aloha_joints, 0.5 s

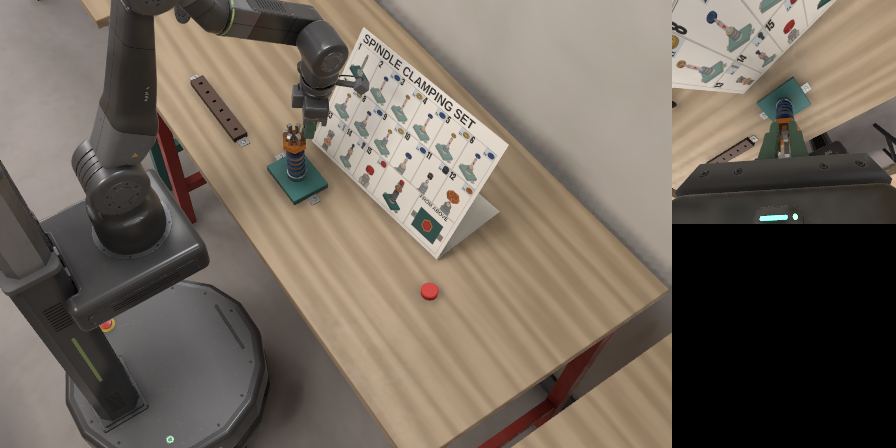R joints 3 28 95 4 65 -154, 460 -72 1019, -13 7 -99, -51 -86 1, 13. Torso joints 499. Base. Camera -72 -977 2249, 30 46 -83, 83 -55 0
[0.053, 0.493, 1.650, 0.070, 1.134, -2.695, 0.12, 0.499, 0.000, 0.000, 0.000]

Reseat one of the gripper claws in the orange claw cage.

[0.056, 0.492, 1.651, 0.076, 1.133, -2.701, 0.00, 0.499, 0.000, 0.000, 0.000]
